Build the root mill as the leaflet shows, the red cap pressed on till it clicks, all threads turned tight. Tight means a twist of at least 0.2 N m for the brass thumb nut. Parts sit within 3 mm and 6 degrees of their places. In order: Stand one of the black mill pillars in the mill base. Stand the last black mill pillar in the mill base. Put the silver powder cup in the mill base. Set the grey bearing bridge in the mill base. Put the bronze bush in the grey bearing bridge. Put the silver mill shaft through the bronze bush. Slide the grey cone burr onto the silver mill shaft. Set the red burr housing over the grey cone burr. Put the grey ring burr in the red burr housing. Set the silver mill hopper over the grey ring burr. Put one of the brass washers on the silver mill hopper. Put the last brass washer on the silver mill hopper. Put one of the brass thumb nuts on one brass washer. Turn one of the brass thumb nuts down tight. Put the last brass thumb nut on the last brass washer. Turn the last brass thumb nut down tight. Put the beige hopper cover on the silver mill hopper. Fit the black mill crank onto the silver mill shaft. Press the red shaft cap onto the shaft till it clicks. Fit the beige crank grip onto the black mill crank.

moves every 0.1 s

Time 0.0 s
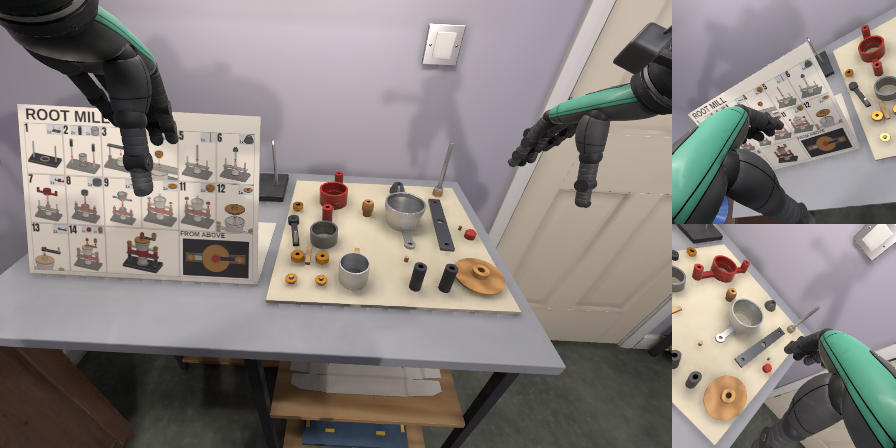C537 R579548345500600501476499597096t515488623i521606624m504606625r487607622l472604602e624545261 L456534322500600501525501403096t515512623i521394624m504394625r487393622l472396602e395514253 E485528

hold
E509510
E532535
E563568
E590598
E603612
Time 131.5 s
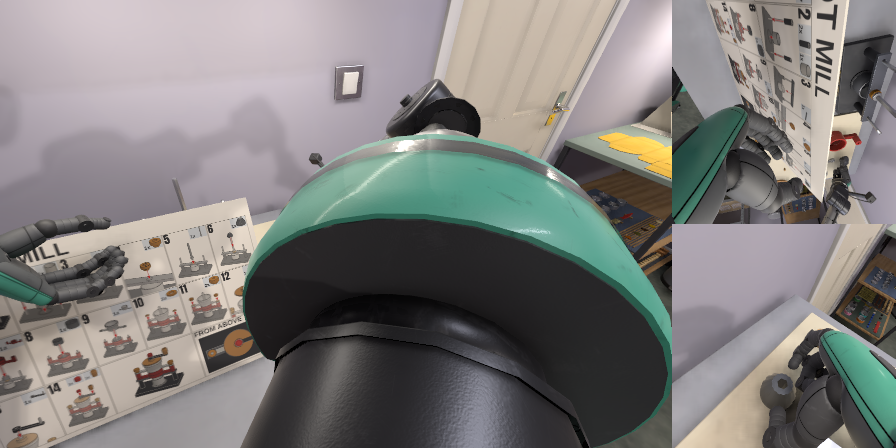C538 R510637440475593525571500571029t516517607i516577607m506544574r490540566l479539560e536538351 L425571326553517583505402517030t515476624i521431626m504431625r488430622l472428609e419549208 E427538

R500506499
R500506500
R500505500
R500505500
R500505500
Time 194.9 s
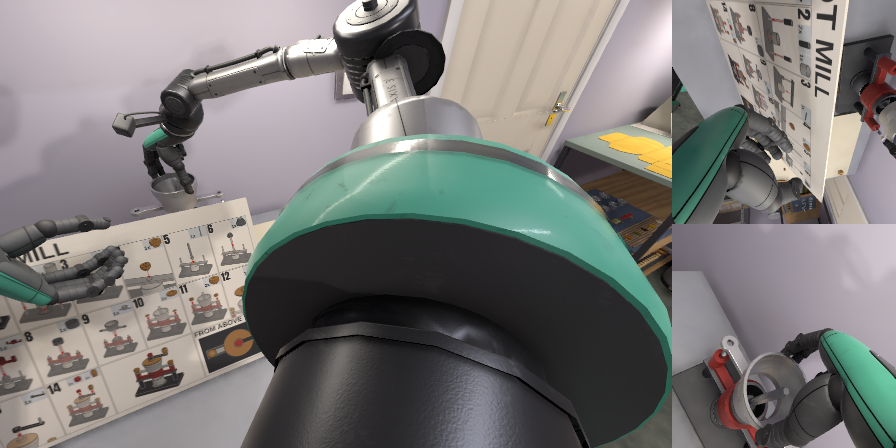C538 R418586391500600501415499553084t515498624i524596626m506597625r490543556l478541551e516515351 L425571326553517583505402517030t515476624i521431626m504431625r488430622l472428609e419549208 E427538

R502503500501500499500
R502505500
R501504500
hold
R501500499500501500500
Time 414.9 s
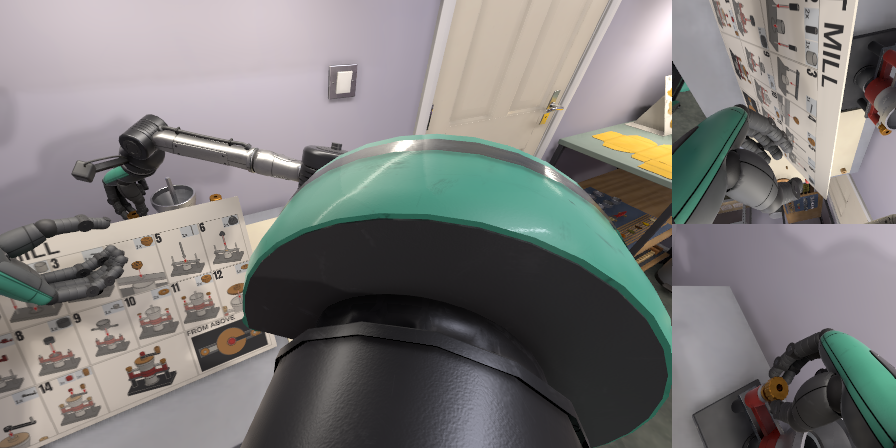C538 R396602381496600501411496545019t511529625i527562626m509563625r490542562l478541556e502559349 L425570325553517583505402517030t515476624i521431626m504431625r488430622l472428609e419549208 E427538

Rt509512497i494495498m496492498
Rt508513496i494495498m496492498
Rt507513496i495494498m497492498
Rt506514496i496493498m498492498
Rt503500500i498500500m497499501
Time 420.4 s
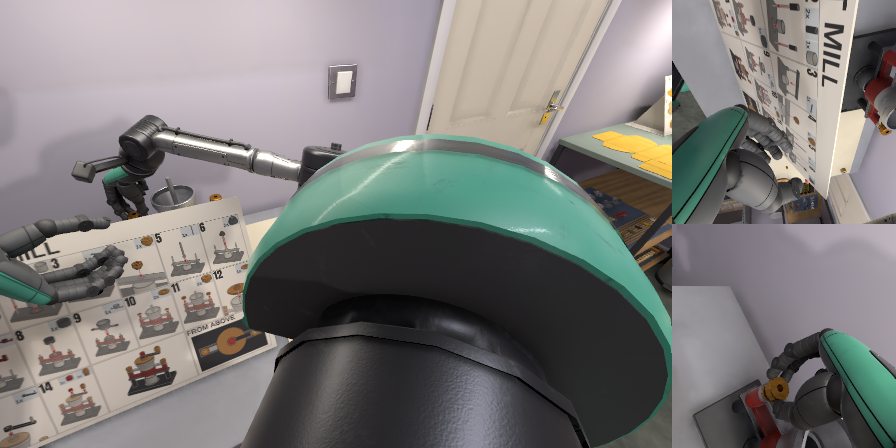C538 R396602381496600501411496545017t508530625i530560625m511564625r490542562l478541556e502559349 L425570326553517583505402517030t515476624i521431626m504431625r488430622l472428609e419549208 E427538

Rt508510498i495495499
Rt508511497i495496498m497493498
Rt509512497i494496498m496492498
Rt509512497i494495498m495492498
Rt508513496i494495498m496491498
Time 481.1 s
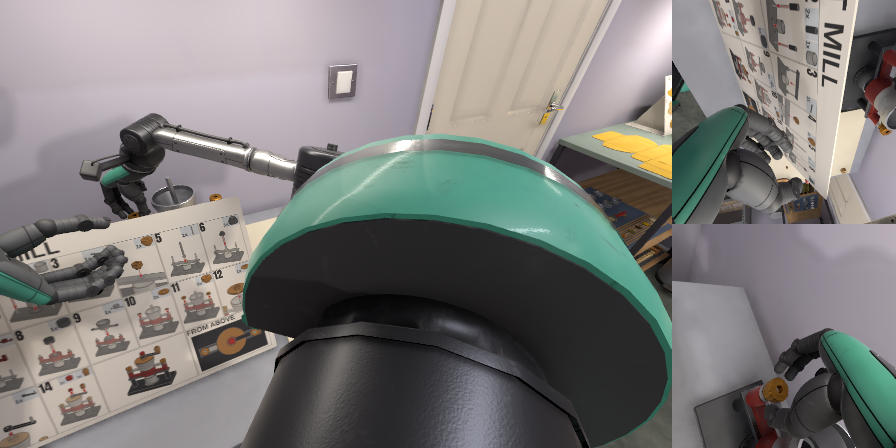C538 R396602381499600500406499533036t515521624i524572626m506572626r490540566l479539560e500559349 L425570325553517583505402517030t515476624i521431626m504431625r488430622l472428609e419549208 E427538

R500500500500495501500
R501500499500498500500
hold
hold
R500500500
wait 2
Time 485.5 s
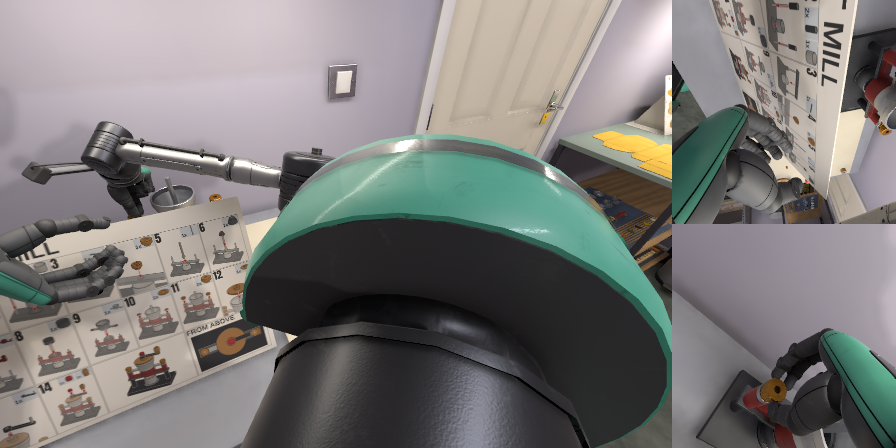C538 R396602382499600502445498584021t513525625i524563626m506559624r490543556l478541551e495560347 L425570325553517583505402517030t515476624i521431626m504431625r488430622l472428609e419549208 E427538

Rt502499500i500502500m500502500
Rt502497500i500505500m500505500
Rt503494499i499508499m500513500r500499502l500499504
Ri499507500m501514501r500498506l500499503
Rt501499500m500508501r500499504l501497504
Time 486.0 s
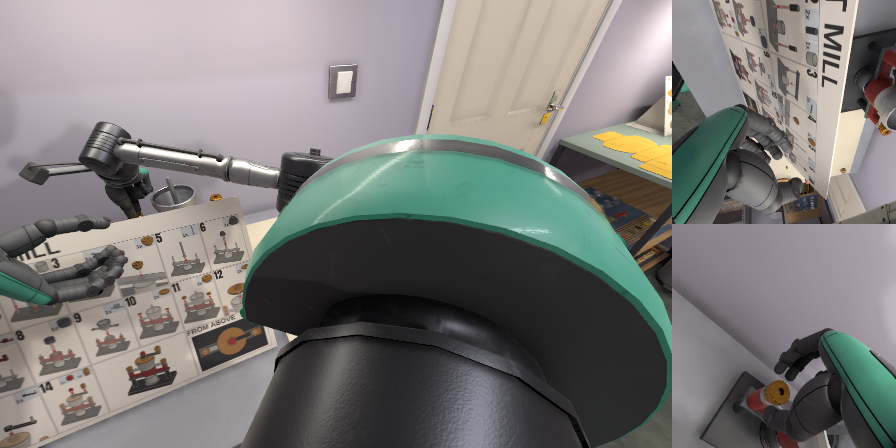C538 R395602381499600502445498583039t516519624i524572625m506573625r490541560l478540554e495560347 L425570326553517583505402517030t515476624i521431626m504431625r488430622l472428609e419549208 E427538

Rt500501500i500501500m500501500r500499507l501499504
Rt499502500m500499500r500499505l501499504
Rm500499500r500499503
Rr500500502l500500502
Rr500500501
R501499499500498500500
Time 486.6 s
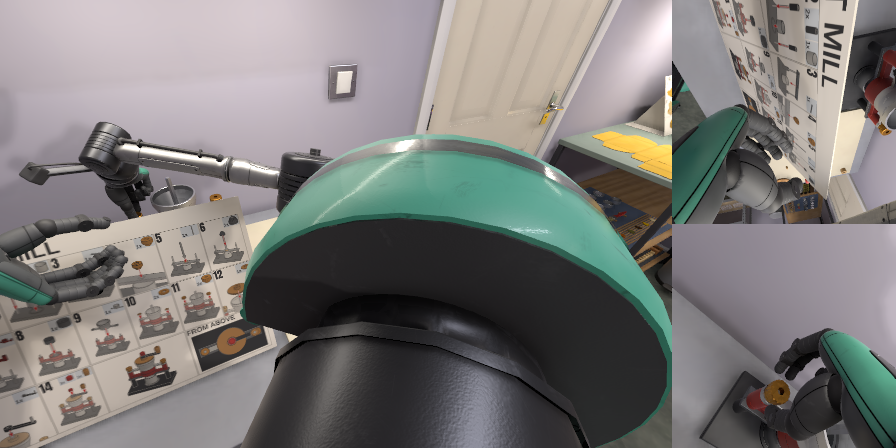C538 R395602381499600502444498583037t515521624i524572625m506573625r490540566l479539560e495560347 L425570326553517583505402517030t515476624i521431626m504431625r488430622l472428609e419549208 E427538

R501499499500496500500
R500499500500492500500
R500500500500488500500
R500500500500484500500
R500499500500482500500
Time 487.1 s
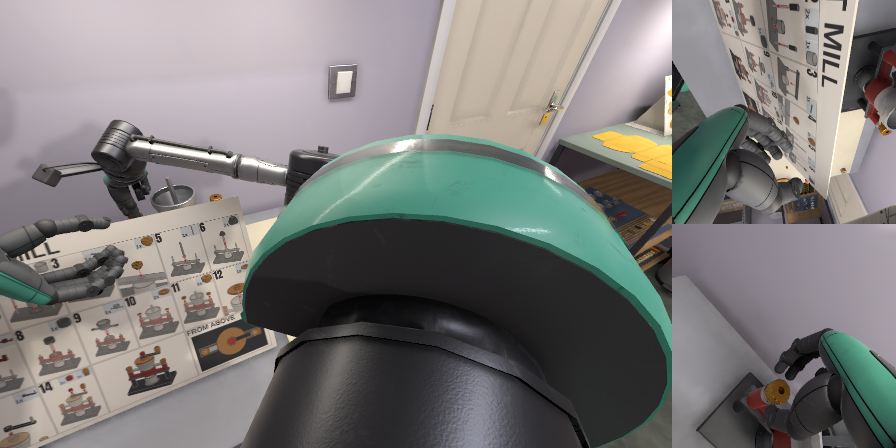C538 R395602381499600502429498570037t515521624i524572625m506573625r490540566l479539560e497560348 L425570326553517583505402517030t515476624i521431626m504431625r488430622l472428609e419549208 E427538

R500499501500481500500
R501499500499481501500
R501500500499482501500
R500500500500482500500
R500499500500482500500
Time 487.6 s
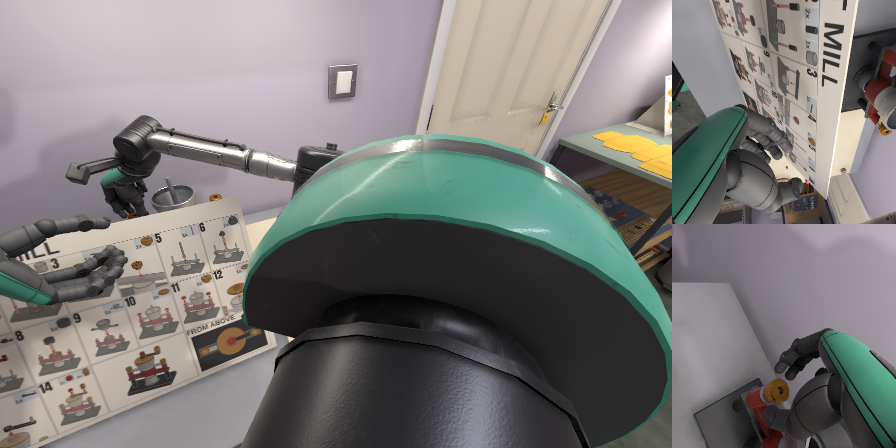C538 R395603381499600501410498543037t515521624i524572625m506573625r490540566l479539560e500559349 L425570325553517583505402517030t515476624i521431626m504431625r488430622l472428609e419549208 E427538

R500499500500484500500
R500499500500488500500
R500500499500492500500
hold
R500500500499499500500
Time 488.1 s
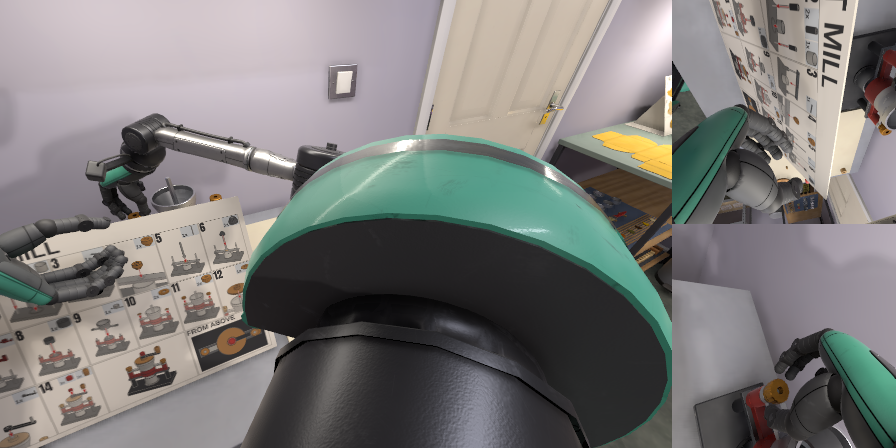C538 R395603381499600501404498528037t515521624i524572625m506573625r490540566l479539560e500559349 L425570326553517583505402517030t515476624i521431626m504431625r488430622l472428609e419549208 E427538

R500499500
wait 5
R501500500
hold
R501499500
hold
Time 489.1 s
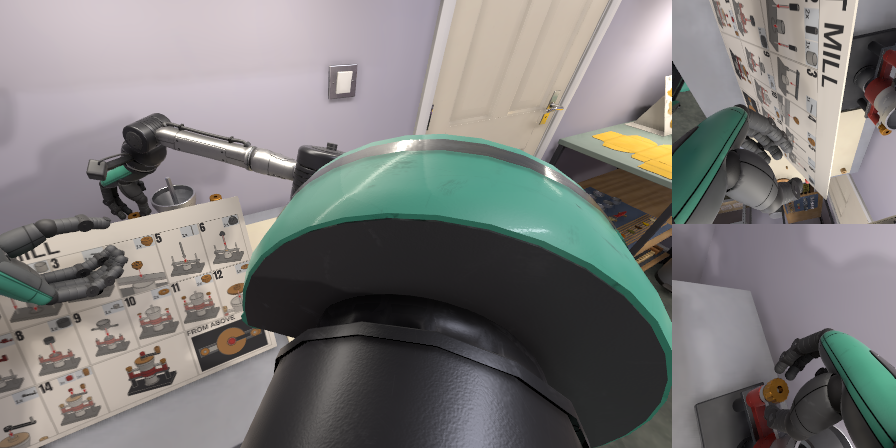C538 R396602381499600500404499528037t515521624i524572625m506573625r490540566l479539560e500559349 L425570326553517583505402517030t515476624i521431626m504431625r488430622l472428609e419549208 E427538

hold
R500500500t500503500i500496500m500496500
Rt500504500
Ri500496500m500496500
Rt500503500i500496500m500496500
Rt500503500i500496500m500496500
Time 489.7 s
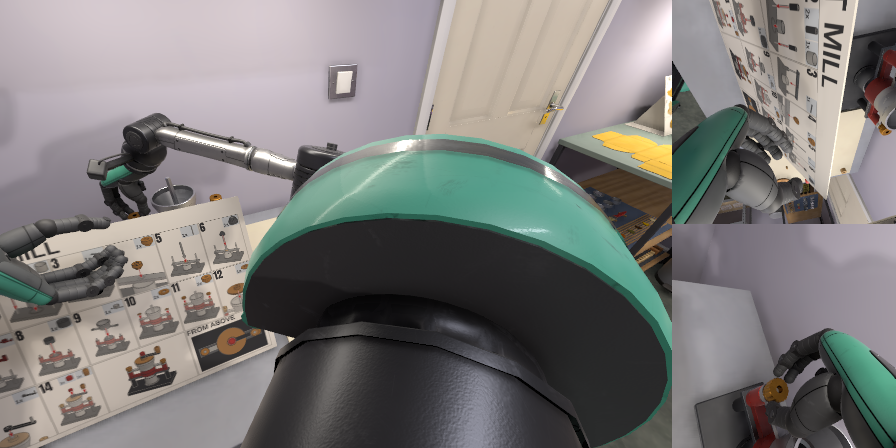C538 R396602381499600500404499528028t515525624i524567625m506567625r490540566l479539560e500559349 L425570326553517583505402517030t515476624i521431626m504431625r488430622l472428609e419549208 E427538

Rt500503500i500495500m500496500
Rt500501500i500495500m500496500
R500499500501501500500t500498500i500501500m500496500
R500500500501506500500i500501500m500495500
R501500500500512500500t501505499i500496499m500499499
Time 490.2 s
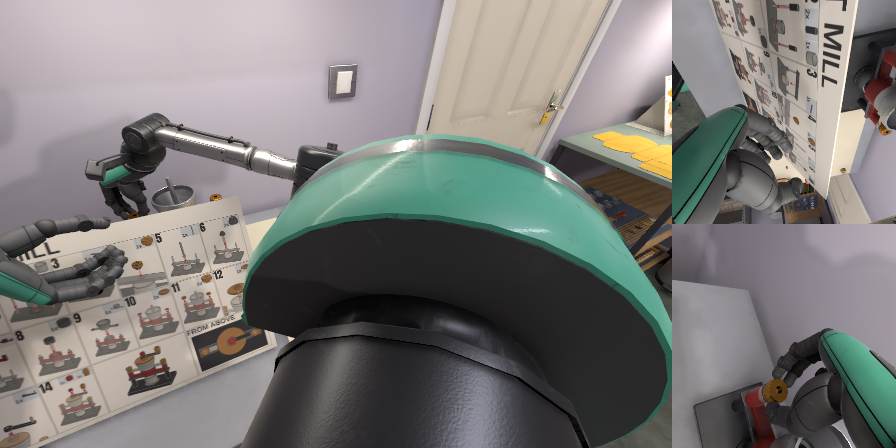C538 R395602381498600501405498531024t515524624i524565626m506562626r490540566l479539560e500559349 L425570325553517583505402517030t515476624i521431626m504431625r488430622l472428609e419549208 E427538

R501500499500515500500t501516496i499490497m500494497r500500498l500501498
R501500499500516500500t502518496m500493497r500500497l501500497
R500499499500516500500t503518495i498490497m500491496r500500497l501501497
R500499499500516500500t504519495i498489497m499491496r500500497l501501497
R500499500501517500500t505520494m499490496r500500497
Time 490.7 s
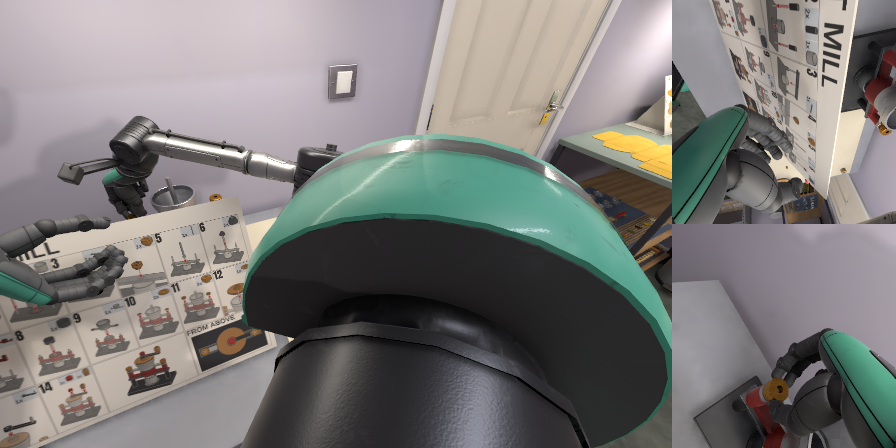C538 R396603381499600501417498556019t512528624i524562625m506562625r490540562l479540556e500559349 L425570326553517583505402517030t515476624i521431626m504431625r488430622l472428609e419549208 E427538

R500499500501517500500t507523493i498488496m499489495r500500497l500500498
R500499500500516500500t508526491i497487495m499488494r500500497l500500498e494499499
R500499500500516500500t509528490i497487495m499487494l500500498
R501499501500517500500r500501497l500501498
R501499501500516500500t511527490l500501498
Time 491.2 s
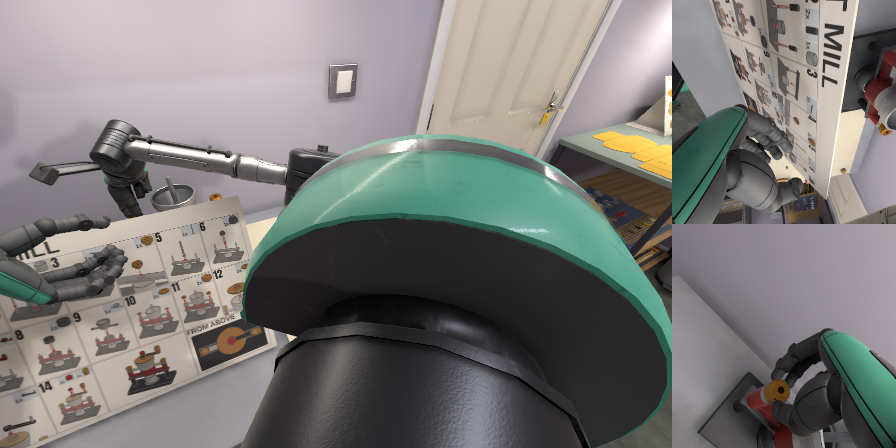C538 R396602381498600502437498578018t509529623i525560625m505562625r490541558l479541553e497560348 L425570326553517583505402517030t515476624i521431626m504431625r488430622l472428609e420548208 E427538

R501499501500510500500
Rt513527490r499501499l500501499
hold
Rt514527490i496487495r500502499
hold
Rt515527490i496486495
hold
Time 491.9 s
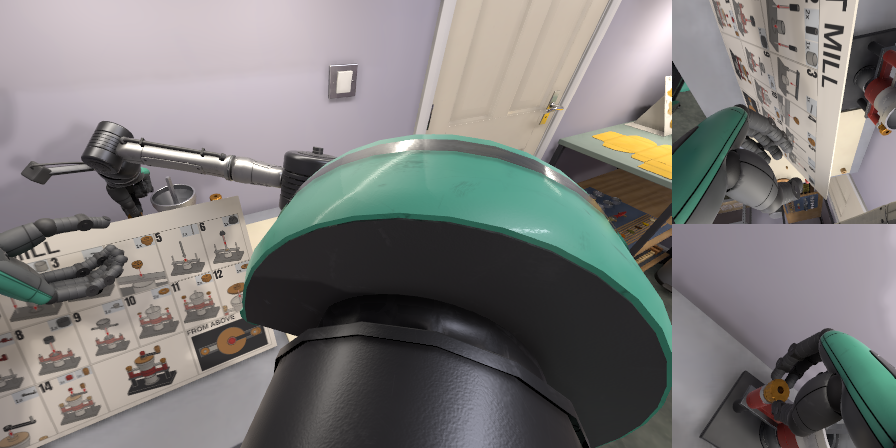C538 R396602381499600502444498583017t510529623i524561625m505561625r490543556l478542551e496560347 L425570326553517583505402517030t515476624i521431626m504431625r488430622l472428609e420548208 E427538

hold
R500500500t513528489i497484493m501492496
hold
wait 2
Rt509524492i497485495m499494498
R498500498t504510497i499494498m500498499
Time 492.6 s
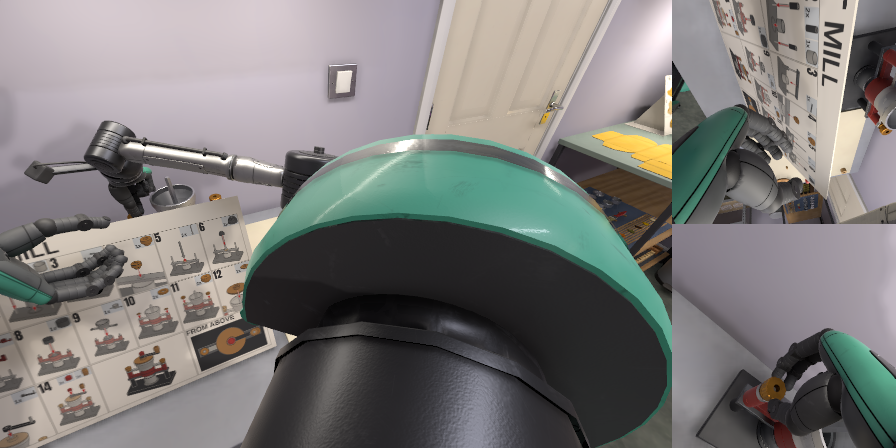C538 R396602382499600502444498583017t514528624i524562625m506558623r490543556l478542551e496560347 L425570325553517583505402517030t515476624i521431626m504431625r488430622l472428609e419548208 E427538

Rt500499500i500501500m500501500
R498500498i500501500
Rt501499500i500502500m500501500
Rt501499500i500502500m500502500
R498500498500500500500t502496500i500504500m500505500
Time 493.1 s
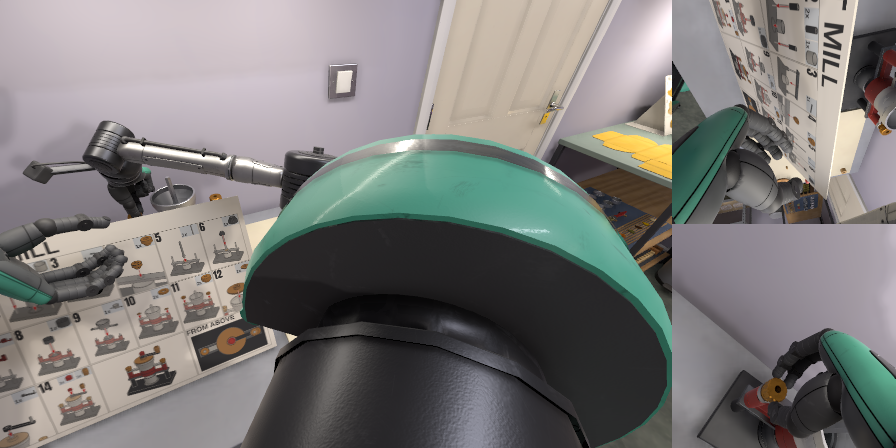C538 R396602382499600502444498583023t513525624i524565625m506561624r490543556l478542551e496560347 L425570325553517583505402517030t515476624i521431626m504431625r488430622l472428609e419548208 E427538

Rt502493500i500507500m500512501r500499502l500500503
Rm500514501r500498506l501498505
Rt501499500m500508501r500498504l501497504
Rm500501500r500499506l500498504
Rr500499505l500499504
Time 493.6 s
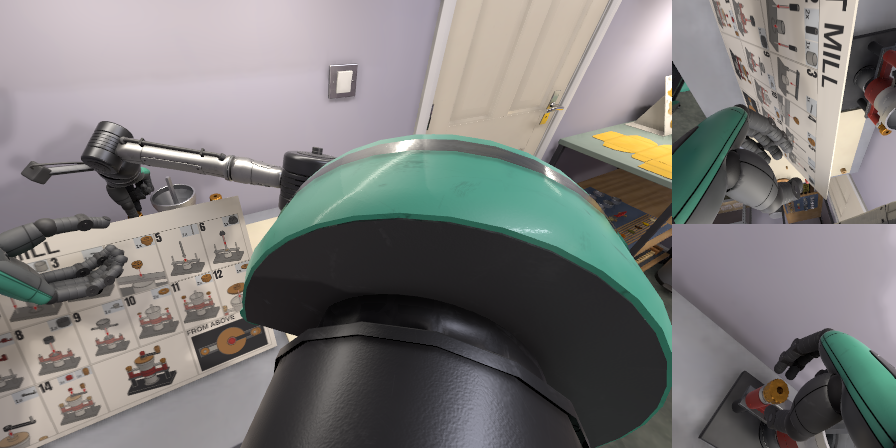C538 R396602381499600502444498583037t515521624i524572625m506573625r490541563l478539557e495560347 L425570325553517583505402517030t515476624i521431626m504431625r488430622l472428609e419548208 E427538

Rm500499500
hold
Rr500500501
R501499500500499500500
R501499500500496500500
R500499500500492500500
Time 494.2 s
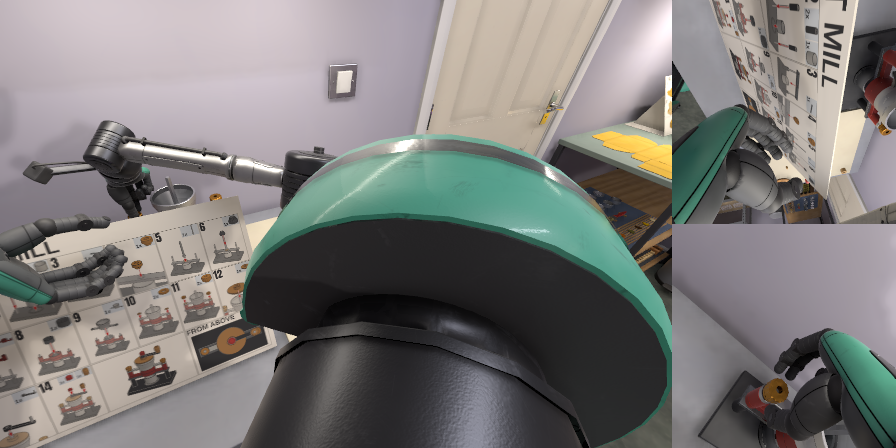C538 R396602381499600502441498581037t515521624i524572625m506573625r490540566l479539559e496560347 L425570325553517583505402517030t515476624i521431626m504431625r488430622l472428609e419548208 E427538

R500500500500488500500
R500500500500484500500
R501499500500482500500
R501499500500481500500
R501499500500482500500
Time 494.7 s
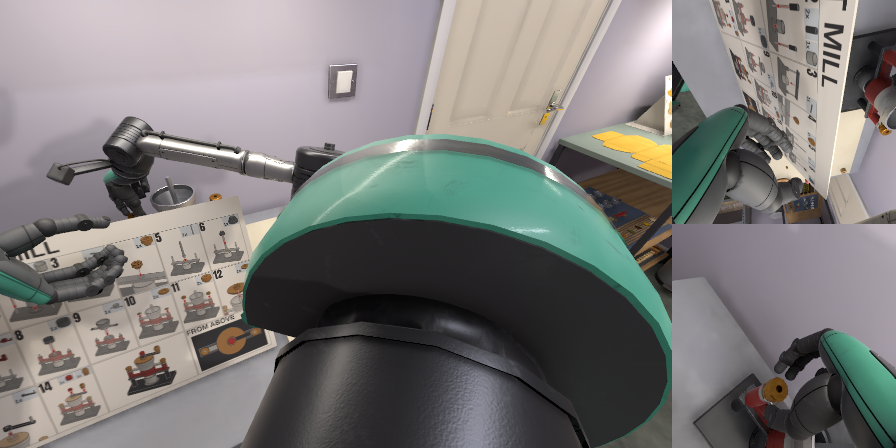C538 R396602381499600502420498560037t515521624i524572625m506573625r490540566l479539559e500559349 L425570325553517583505402517030t515476624i521431626m504431625r488430622l472428609e419548208 E427538

R500499500500482500500
R500499500500481500500
R500500500500482500500
R500500500499484501500
R500499500499488501500
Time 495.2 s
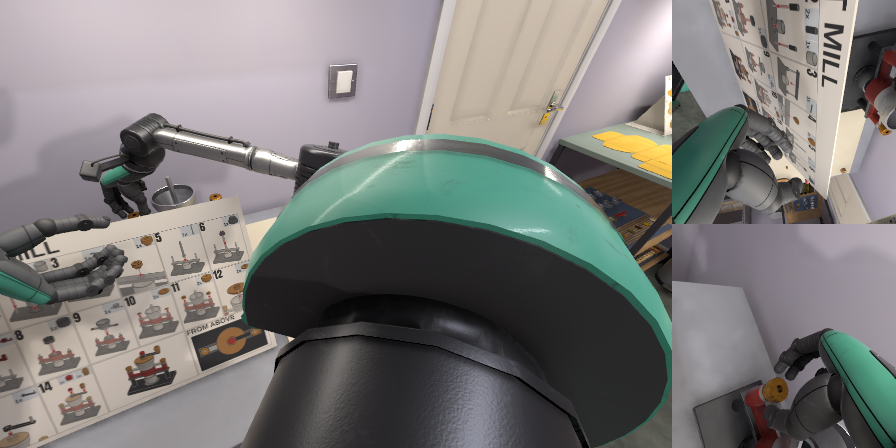C538 R396602381498600501406498533037t515521624i524572625m506573625r490540566l479539559e501558349 L425570325553517583505402517030t515476624i521431626m504431625r488430622l472428609e419548208 E427538

R500499500500492500500
hold
R500500499500499500500
hold
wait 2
Rt500503500i500496500m500496500
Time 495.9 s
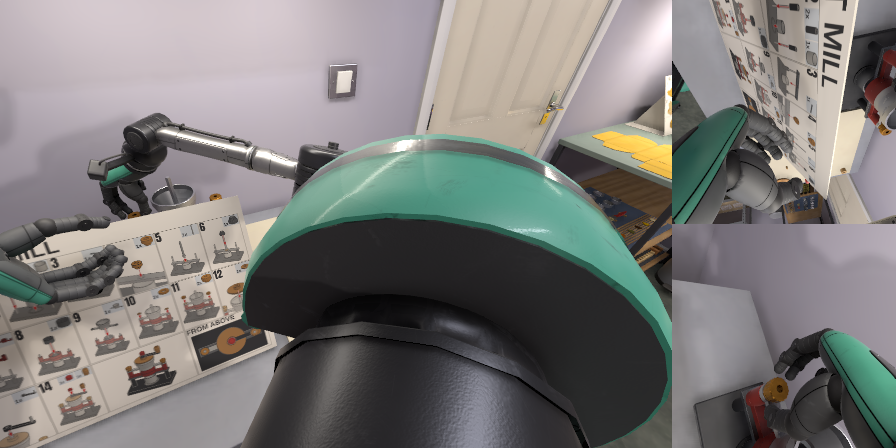C538 R396602381498600501404498528037t515521624i524572625m506573625r490540566l479539559e501559349 L425570325553517583505402517030t515476624i521431626m504431625r488430622l472428609e419548208 E427538

Rt500504500i500495500
Ri500495500m500496500
Rt500503500i500495500m500496500
Rt500503500i500495500m500496500
Rt500503500i500495500m500496500
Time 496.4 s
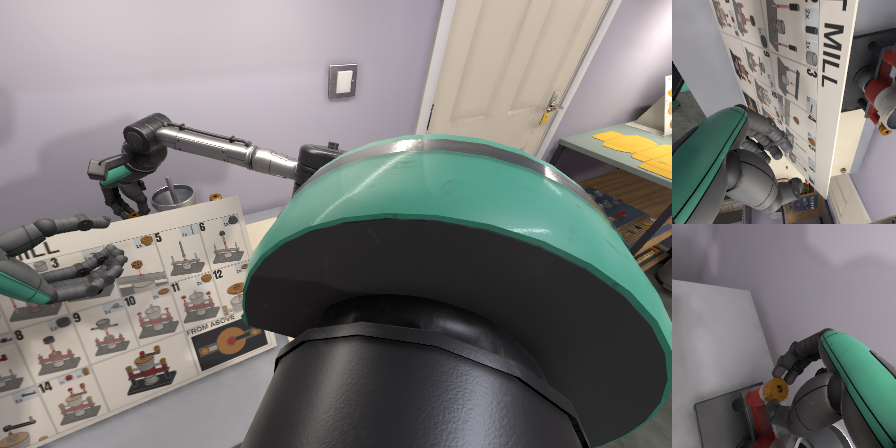C538 R396602381498600501404498528025t515526624i524565626m506566625r490540566l479539559e501559349 L425570325553517583505402517030t515476624i521431626m504431625r488430622l472428609e419548208 E427538

Rt500503500i499500500m500496500
R500500500499501499500t500498500m500496500
R500500500499506500500m500496500
R500500500500512500500t501510498i499492498m500497498r500500499
R500500500501516500500t502520495i499488497m500493496r500500497l501500497
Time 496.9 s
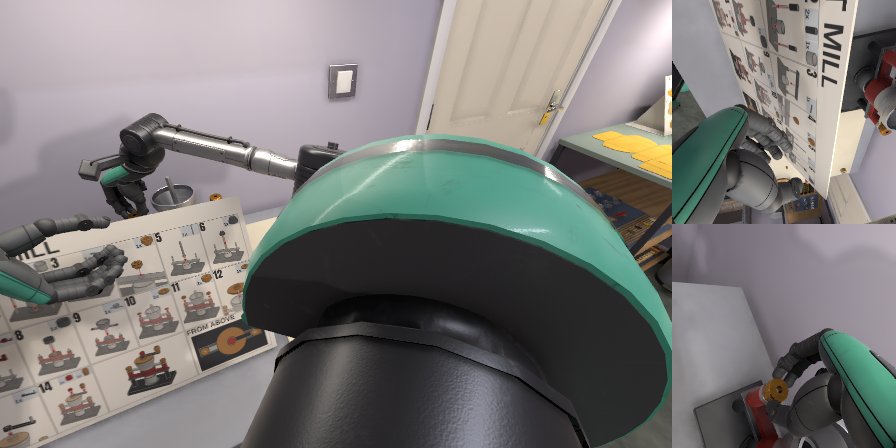C538 R396602381499600501408498539021t515526624i523563625m506562625r490540565l479539559e501559349 L425570325553517583505402517030t515476624i521431626m504431625r488430622l472428609e419548208 E427538

R501499500500516500500i499490497
R500499499500516500500t503520494i499490497m500493497r500500497
R500499500500516500500r500500497l501500498
R499499500500517500500t506521494i498489496m499492497l501500498
R500499500500517500500t507524492i497488496m499490496r499500497l500500498
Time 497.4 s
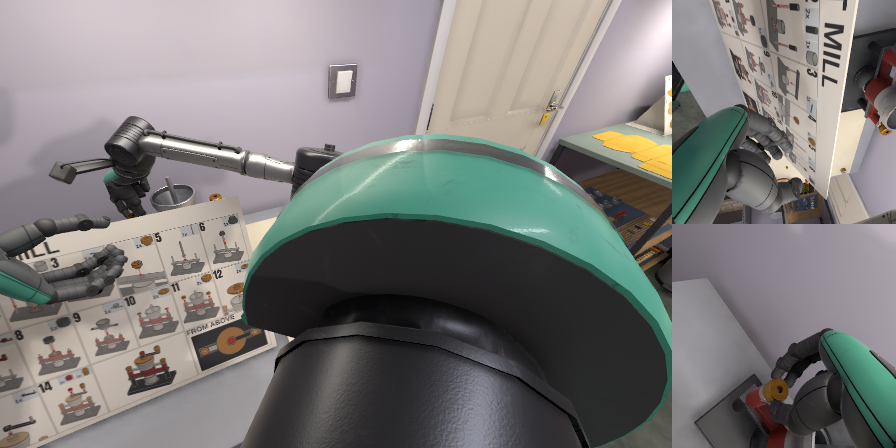C538 R396602381498600501423498564019t511528624i525562625m506561624r491540561l480539555e500559349 L425570326553517583505402517030t515476624i521431626m504431625r488430622l472428609e419548208 E427538

R500499500501516500500t509527490i497487495m499489495l500500498e493499499
R500500500501516499500t509528490i497486495m500488495r500501497l500500498
R500499501500517499500t510528490l500501498
R500499501500516500500t511528490r500501498
R501500501500510500500
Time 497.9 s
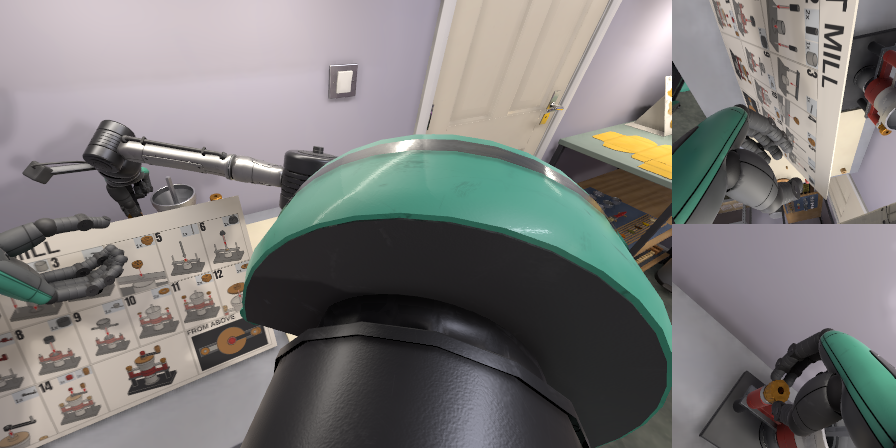C538 R396602381499600501443498582018t509528624i525560625m507562625r490541557l479540552e496560348 L425570326553517583505402517030t515476624i521431626m504431625r488430622l472428609e420548208 E427538

Rt514528489m499487494r499501499l500501499
hold
Rt515529489r500501499l500501499
hold
Rt516528489r500502499
hold
Rt517529489
Rt512522493i497490497m499489496
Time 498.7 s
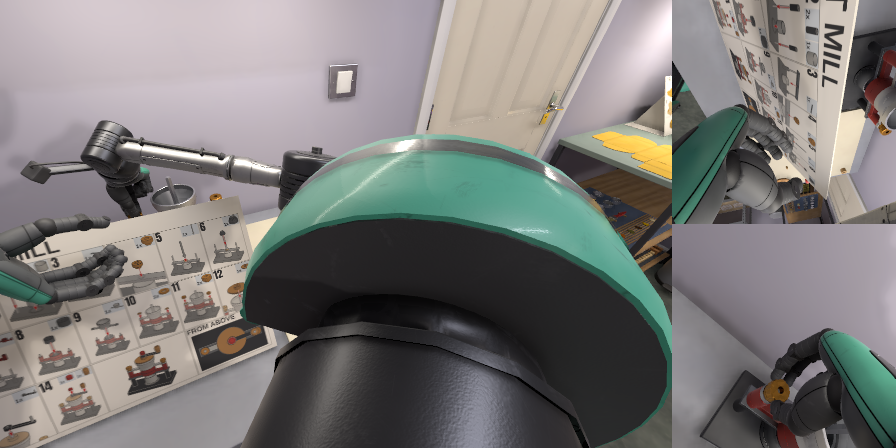C538 R396602381499600501444498583018t511528624i525560625m507562625r490543556l478541551e495560347 L425570326553517583505402517030t515476624i521431626m504431625r488430622l472428609e419548208 E427538

Rt504508499i499496499m499496499
Rt498500500i500500499m500501500r500499500
R501500501t499499500i500501500
Rt500499500i500502500m500502500
Rt500499499i500502500m500502500
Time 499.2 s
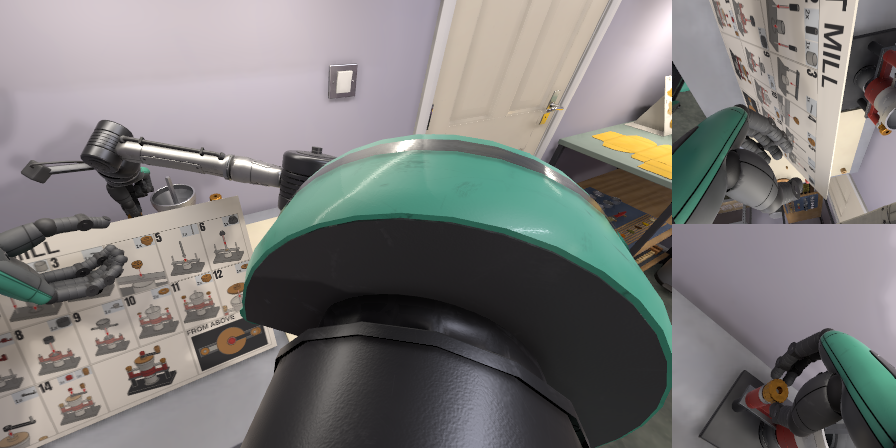C538 R396602381499600501444499583023t510525624i525563625m507564625r490542556l478541551e495560347 L425570325553517583505402517030t515476624i521431626m504431625r488430622l472428609e419548208 E427538

Rt501496500i500506500m500506500r500500501l500499501
Rt502494500i499509500m500507500r500499502l501498503
Rt503496500r500498506l501499505
Rt503499500r500499504l500499504
Ri499501500
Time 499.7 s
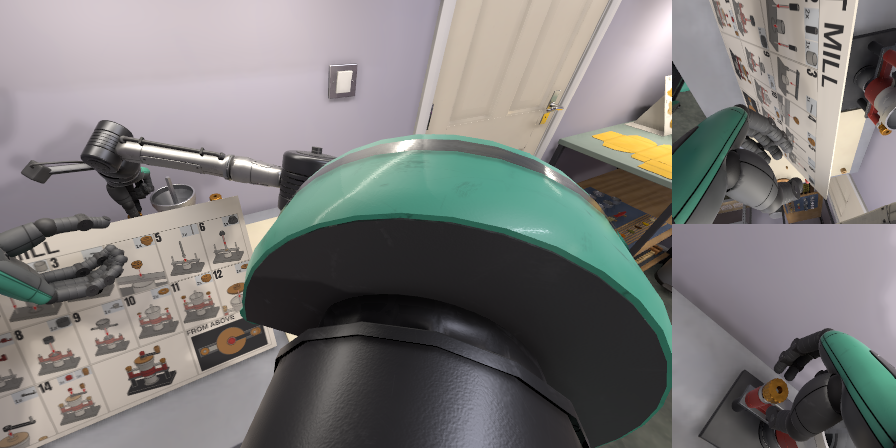C538 R396602381499600501444499583036t513521624i524572625m507572625r490541561l478540555e495560347 L425570325553517583505402517030t515476624i521431626m504431625r488430622l472428609e419548208 E427538

Rr500498503l500500502
Rr500498503
Rm499501500r500499503l501500502
Rt501500500
Rr500501501l500500502
Rr500501501
R500498500t500498500i500502500m500502500r500501501l500500501
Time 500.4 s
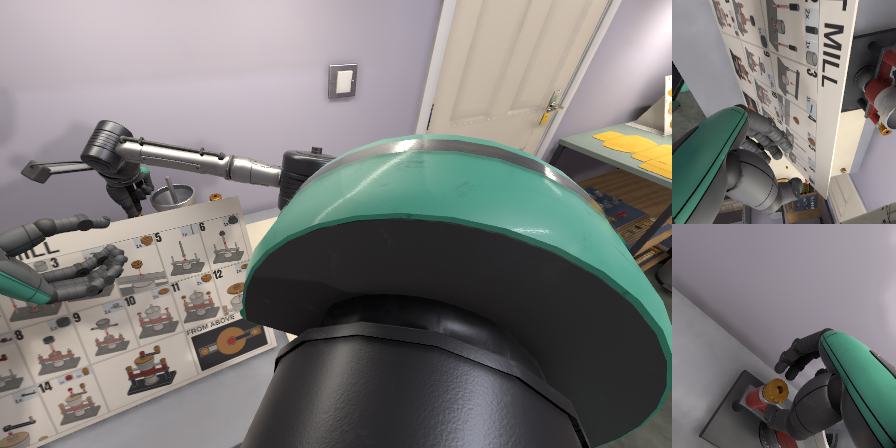C538 R396602381499600501444499583037t515521624i524572625m506573625r490540565l478539559e495560347 L425570325553517583505402517030t515476624i521431626m504431625r488430622l472428609e419548208 E427538

R500493499
R501486499
R509476495500500501500
R519469492500499503500
R535469490501497507500
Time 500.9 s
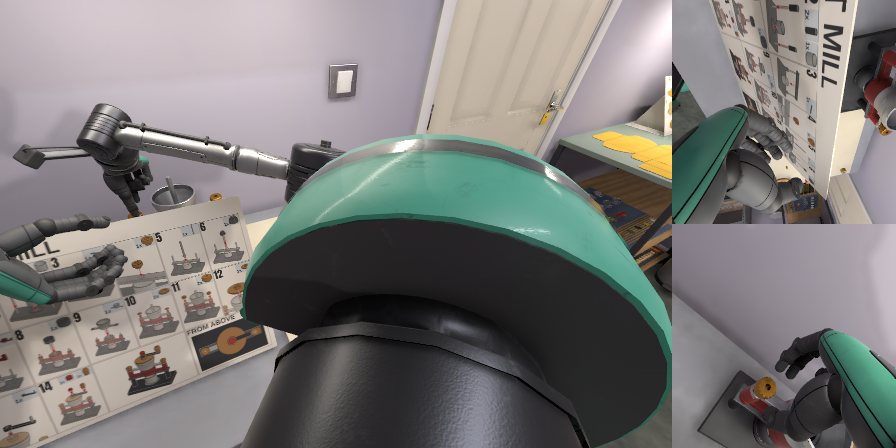C538 R399593379497600501444497583040t515519624i524574625m506575625r490540566l478539559e500557349 L425570325553517583504402517030t515476624i521431626m504431625r488430622l472428609e420548208 E427538

R548475490501494512500
R556483492501493513500
R559490494500492512500
R559497497500492510500e567421486
R559501500500492507500e556426475
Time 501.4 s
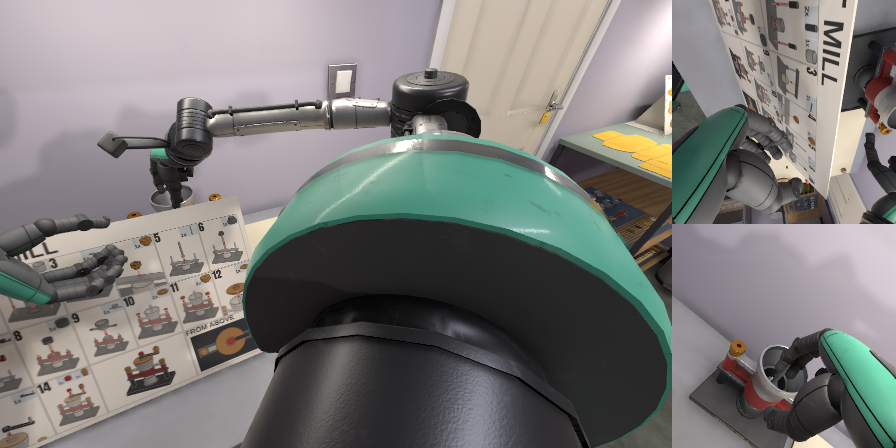C538 R425586376477597504436482575040t515519624i524574625m506575625r490540566l478539559e536530351 L425570325553517583505402517030t515476624i521431626m504431625r488430622l472428609e419549208 E427538

R559503504500493505500
R559507505500493503500
R559507506501493501500
R558508507501493499500
R557508507501493497500
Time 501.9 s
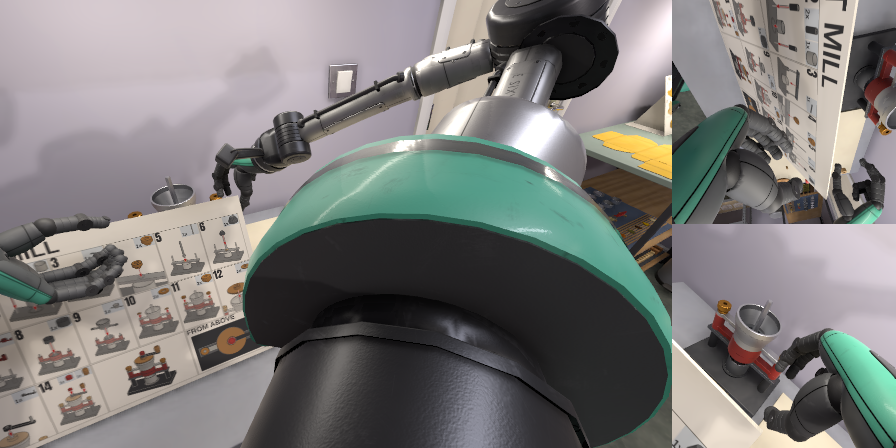C538 R454589379472596503428477566040t515519624i524574625m506575625r490540566l478539559e555507335 L425570325553517583505402517030t515476624i521431626m504431625r488430622l472428609e419548208 E427538

R556509507501493496500
R556509506501492495500
R556509506501492495500
R556510505501493494500
R555510505501493494500
